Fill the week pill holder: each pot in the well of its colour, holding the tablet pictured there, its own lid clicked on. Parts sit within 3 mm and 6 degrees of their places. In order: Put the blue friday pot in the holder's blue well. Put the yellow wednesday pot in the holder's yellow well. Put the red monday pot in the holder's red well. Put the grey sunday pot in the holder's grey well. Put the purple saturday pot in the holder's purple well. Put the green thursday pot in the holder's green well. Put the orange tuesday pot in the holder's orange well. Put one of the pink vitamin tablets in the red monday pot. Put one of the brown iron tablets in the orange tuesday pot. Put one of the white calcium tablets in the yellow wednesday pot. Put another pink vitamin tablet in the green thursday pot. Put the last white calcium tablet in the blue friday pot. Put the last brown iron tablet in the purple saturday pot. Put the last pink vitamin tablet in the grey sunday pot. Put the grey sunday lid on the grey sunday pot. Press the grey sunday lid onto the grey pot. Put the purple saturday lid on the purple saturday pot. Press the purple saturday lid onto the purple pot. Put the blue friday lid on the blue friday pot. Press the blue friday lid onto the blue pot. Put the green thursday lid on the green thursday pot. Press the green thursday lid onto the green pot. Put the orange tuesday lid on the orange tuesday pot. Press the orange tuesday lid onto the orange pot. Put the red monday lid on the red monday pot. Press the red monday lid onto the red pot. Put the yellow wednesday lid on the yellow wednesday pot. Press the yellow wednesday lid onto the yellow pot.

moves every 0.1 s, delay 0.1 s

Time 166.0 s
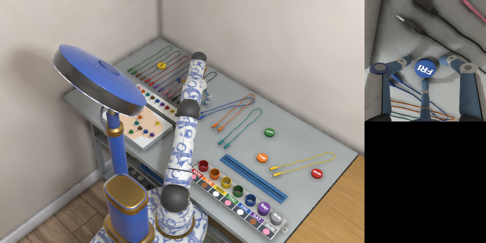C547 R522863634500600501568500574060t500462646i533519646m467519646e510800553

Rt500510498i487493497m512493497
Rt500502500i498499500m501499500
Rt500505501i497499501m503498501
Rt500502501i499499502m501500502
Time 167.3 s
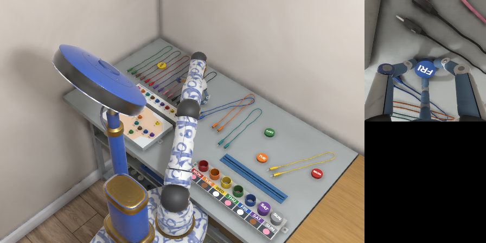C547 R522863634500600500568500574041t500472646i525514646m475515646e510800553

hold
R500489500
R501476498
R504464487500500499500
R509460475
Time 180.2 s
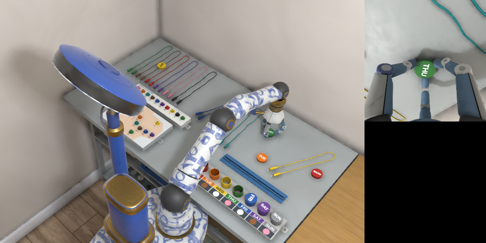C547 R604861585500600500557500582041t500472645i524514645m475515645e541793534

R491462481
R484469469500500498500
R479483459e467458474
R476492454499500498500
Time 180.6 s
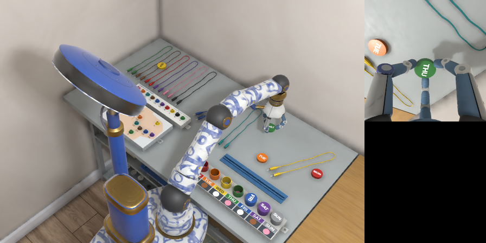C547 R600847576502600500557498582041t500472645i524514645m475515645e531777525

R476497452
R476499451499500498500
R476500452
R475500452499500498500
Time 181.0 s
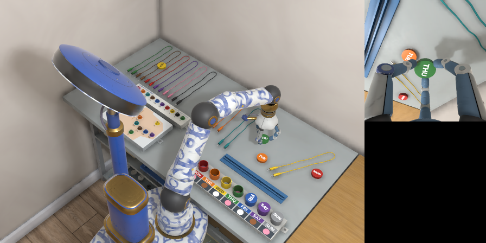C547 R590846556505600500557497582041t500472645i524514645m475515645e518764510

R476499452i487494495m512492495
R477499453499500498500
R477499453499500498500
R476499453499500498500
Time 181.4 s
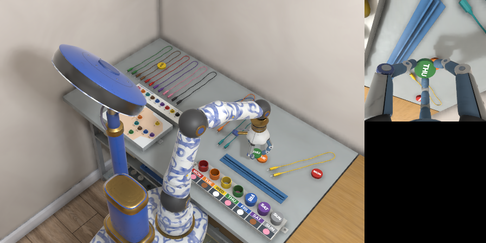C547 R579846536509600500557495582041t500472645i524514645m474514645e508757490

R476499452
R477499452499500499500
R477499453499501498500
R479499456
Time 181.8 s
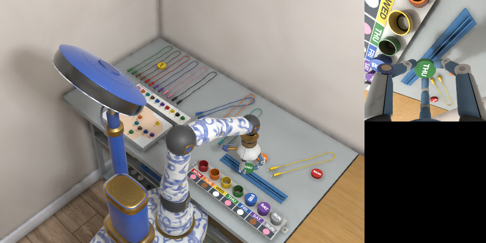C547 R569845516511599500557493582041t500472645i524514645m474514645e497756468

R481499461498500499500
R486499471498500499500
R491499479e488507478
R496499489
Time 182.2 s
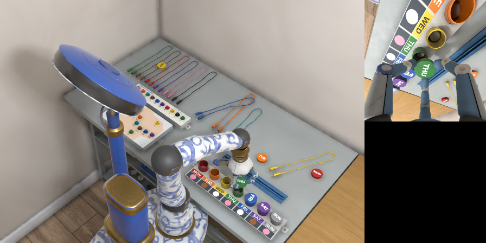C547 R561845501514599500557492582041t500472645i524514645m474514645e489760455

R498500496499500500500
hold
hold
hold
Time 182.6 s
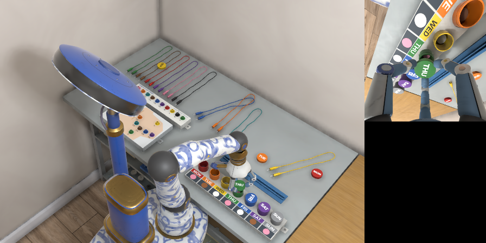C547 R560845499514599499557493582041t500472645i524514645m474514645e488760454

R499506502i488492495
R498512503
R498513503
R499510501
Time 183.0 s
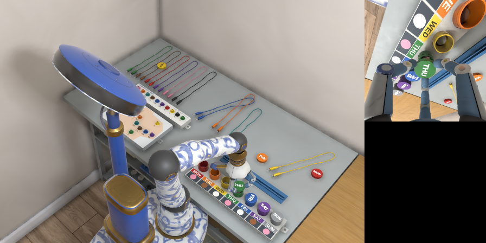C547 R560848500514599499557493582041t500471645i524514645m474514645e489760455

R500507500
R500504500
R502502500
R503502500501500501500
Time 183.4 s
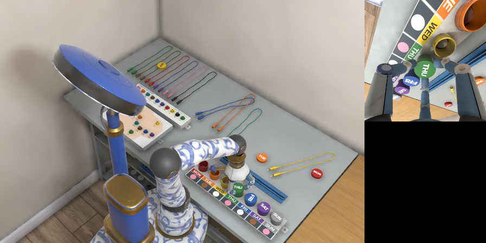C547 R560851500514599499557493582041t500471645i524514645m474514645e490759457

R503502500501500504500
R502502500501500506500
R502502500500500508500
R502502500500500509500
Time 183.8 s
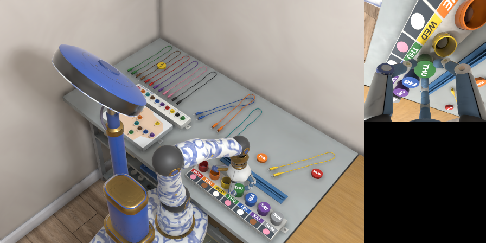C547 R561852500508600500557496582041t500471645i524514645m474514645e493758460

R501502500501500507500
hold
R500500500500500500500
hold
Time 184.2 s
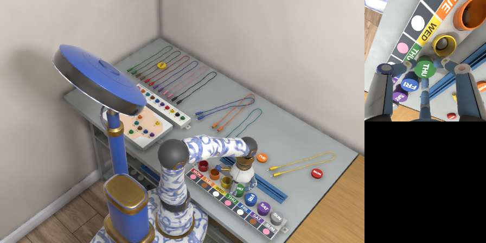C547 R561853500500600501558500582041t500471645i524514645m474514645e496757463

R500500500t500508498i490495497m510495497
Rt500503499i497498499m503498499
Rt500499500i501500500m499500500
Rt500499500i501500500m499500500
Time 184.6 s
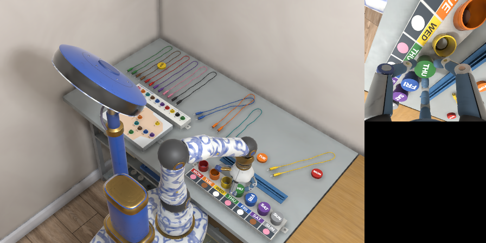C547 R561853500500600500558500582042t500471646i525514645m474515645e496757463

Rt500498500i501501500m499501500
Rt500498500i502501500m498501500
Rt500497500i503501500m498501500
Ri503502500m498501500
Rt500497500i503502500
Ri503502501m498501501
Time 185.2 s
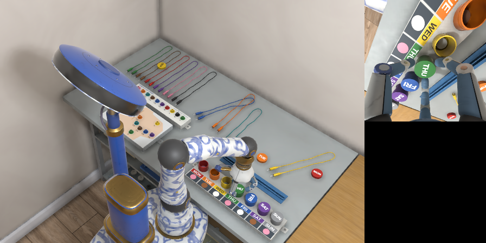C547 R561853500500600500558500582051t500466646i529516645m471517646e496757463

Rt500498501m498501501
Rm498501501
hold
Rt500499500
hold
R500498500
R500493500
R501488501
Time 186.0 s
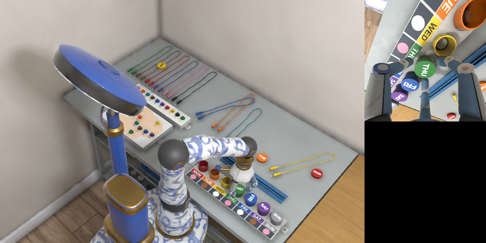C547 R561852500500600500558500582056t500463647i531518646m469518647e495758463

R505489507
R509494513500500501500
R512499517
R511503516
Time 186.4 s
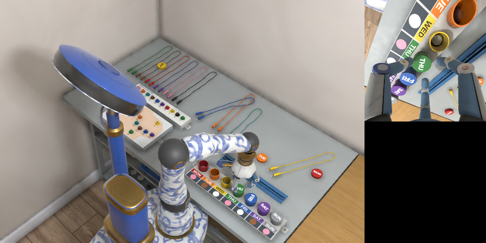C547 R564849504499600500558500582056t500463647i531518646m469518647e498757468

R507508509
R502511503
R500513500
R500516500
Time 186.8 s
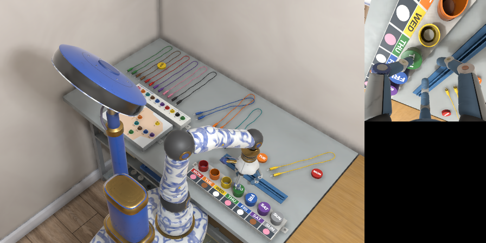C547 R566851507499600499558501582056t500464645i531518646m469518647e501756473

R501516501501500499500
R502514502t500499503
R502504501t500499504
R501495501
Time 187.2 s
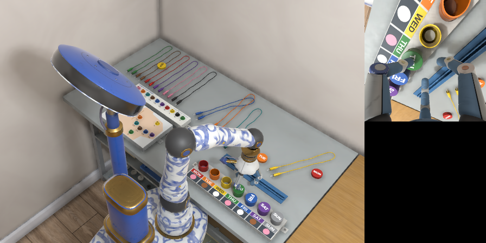C547 R566851507498600496558504582056t500464644i531518646m469518647e502756474

R500495500t500500503
R500497499
Rt500500499
hold
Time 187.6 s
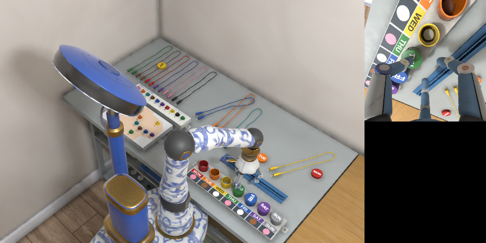C547 R566850507499600499558501582056t500463648i531518646m469518647e500756472

R501498502i501501500m499501500
R504494508t500494499i506504500m494504500
R509489515500501500500t500488500i511506500m490506500
R517491528500502500500t500486500i513507500m488507500
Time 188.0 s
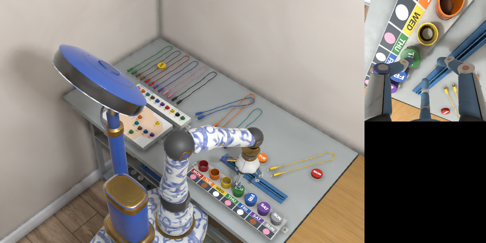C547 R567848509500600500558500582063t500460646i534520646m466520647e501756474

R524495540500503500500
R527499546500503500500i505503500
R527500546500503500500
R528501546501504499500
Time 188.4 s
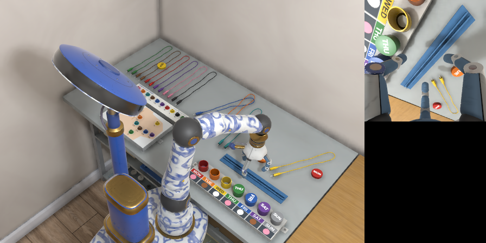C547 R577846526499600499561501579086t500448647i545525646m456525647e510758494

R527504545501504499500
R523512539501504499500
R519519532501504500500
R512521519501503500500e511513524
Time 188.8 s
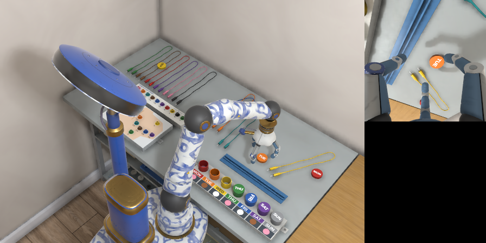C547 R588849543499600499565501576087t500448647i545526646m456526647e520765510

R505519508501503499500
R501512502
hold
hold
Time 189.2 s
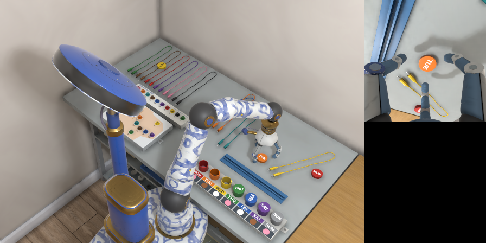C547 R590856547500600500568500574087t500448647i545526646m456526647e521767514

hold
hold
R502509503t500506500i495497500m505497500
R504517505t500511500i490495500m510494500
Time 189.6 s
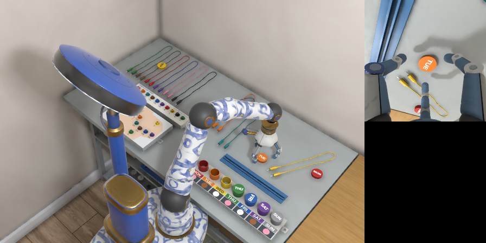C547 R591856547500600500568500574087t500448647i545526646m456526647e521767514

R503518504t500512500i489494500m510494500
R501513501t500502500i497498500m503498500
R500507500t500507498i491495498m509495498
Rt500503500i497498500m503499500
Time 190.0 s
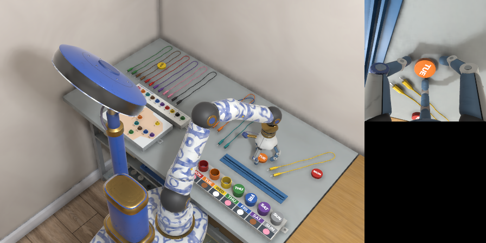C547 R592863548500600500568500574065t500459646i535520646m465520646e523769517

Rt500505499i494497499m506497499
Rt500509499i489494498m512493498
Rt500501501i499499501m501500501
Rt500505501i497498501m503499501
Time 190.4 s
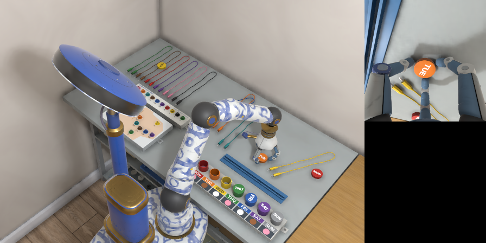C547 R592863548500600500568500574046t500467646i526515645m473515645e523769517

Rt500508501i499499502m502499502
Rt500504500i497498501
Rt500505500i496498500m503498500
Rt500503499i497498499
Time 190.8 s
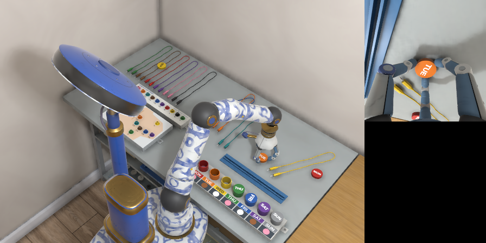C547 R592862548500600500568500574044t500471647i526515647m473515647e523769517

Rt500508498i491495497m509495497
Rt500513495i485491494m515491494
Rt500514495i484491493m517490493
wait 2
R500491500
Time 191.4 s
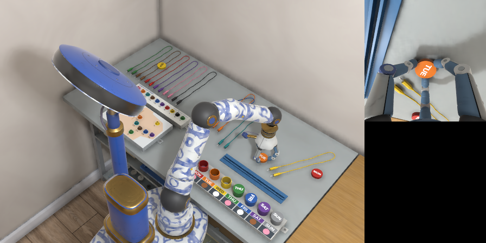C547 R592863548500600500568500574041t500473646i524514646m474515646e523769517

R499479499
R492466495500500499500
R483462491
R470470485499500498500
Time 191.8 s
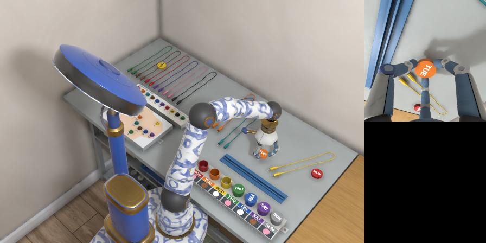C547 R588850546501600500568499574041t500473646i524514646m474515646e518764511

R461482479499500498500
R456491476499500498500
R455496475499500497500
R454499476498500497500
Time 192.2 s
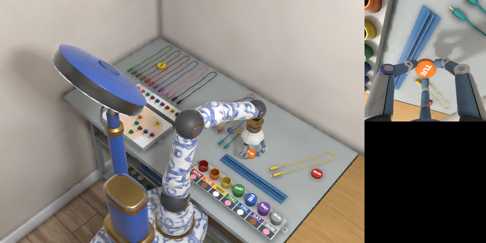C547 R573845539505600500568497573041t500473646i524514646m474515646e509758496

R453500475498500498500
R455500475499500498500
R456499476499500498500
R459499478498500498500
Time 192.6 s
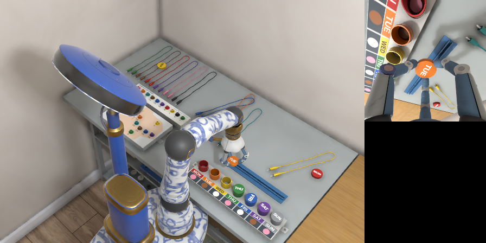C547 R551845527510599499568494573041t500473646i524514646m474515646e499757466

R463500480498500498500e493509459
R471500484499500498500
R480500489499500499500
R490500495
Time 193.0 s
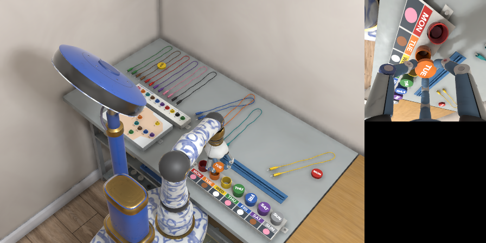C547 R539845521514599497567493574041t500473646i524514646m474515646e496760452

R497500498
hold
hold
hold
R497506501
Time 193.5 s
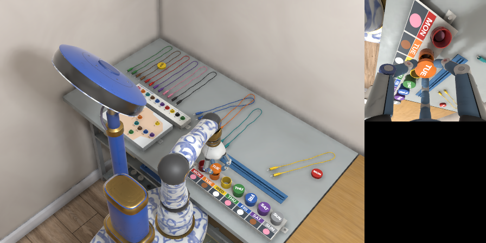C547 R538845520513599497567493574041t500473646i524514646m474515646e496761451

R495513502500500499500
R496514502
R499511501
R500507500
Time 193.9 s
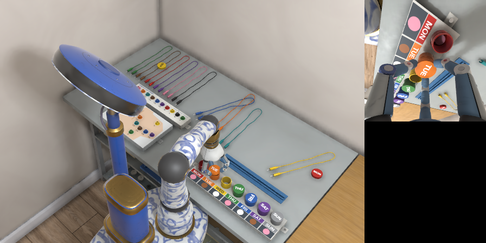C547 R537850521514599497567493574040t500473646i524514646m474515646e496760454

R501504500i485492494m516489493
R502502499
R503501499501500501500
R502501499501500503500
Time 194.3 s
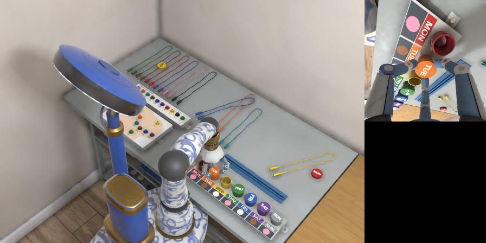C547 R537852521514599497567493574040t500473646i524514646m474515646e496760454

R502502500501500506500
R502503501502500508500
R502503501502500509500
R501502500501500506500
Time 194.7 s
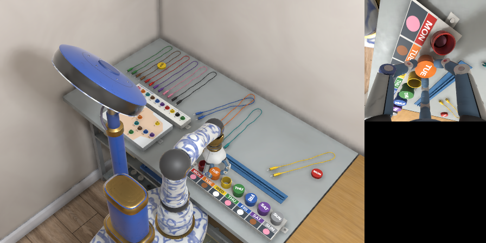C547 R538853521505600499568497573041t500473646i524515646m474515646e498759456

hold
hold
R500500500500500500500t500510496i489494496m513492495
Rt500503499i496498499m504497499
Rt500499500i501500500m499500500
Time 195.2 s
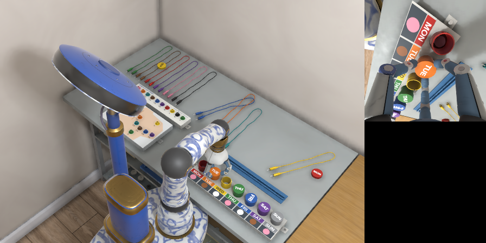C547 R538853521501600500568499573043t500472647i525515646m473515646e498759456

Rt500499500i501501500m499501500
Rt500498500i501501500m499501500
Rt500498500i502501500m498501500
Rt500493500i505503500m495503500
Ri505502500
Rm498502500
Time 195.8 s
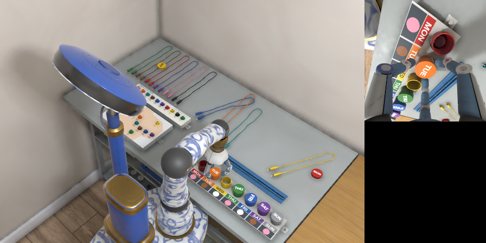C547 R538853521501600500568499573054t500465647i529518646m468518646e498759456

hold
Rm501500500
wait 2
R500493500
R501488501500500501500
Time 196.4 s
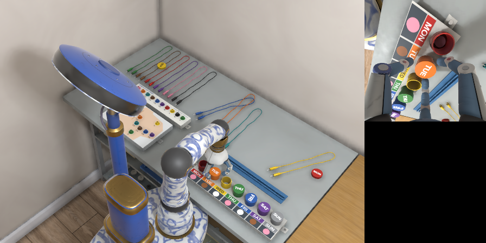C547 R538852521501600500568499573056t500464647i531518646m468518646e498759456

R506489507
R512495513
R515499517
R515503515
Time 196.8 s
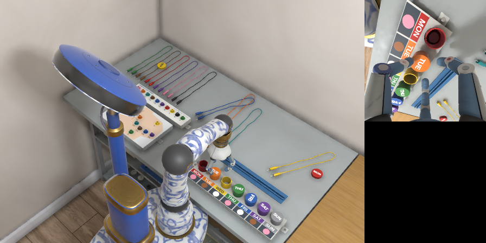C547 R542849525500600500568500574056t500464647i531518646m468518646e500758462

R509508509
R503512503
R500514500
R501517501t500500501
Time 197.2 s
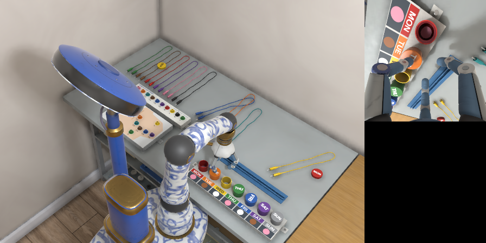C547 R544851527499600499568502574056t500464645i531518646m468518646e501757468

R501517501
R502514502t500499503
R502505502t500499504
R502496502t500499504
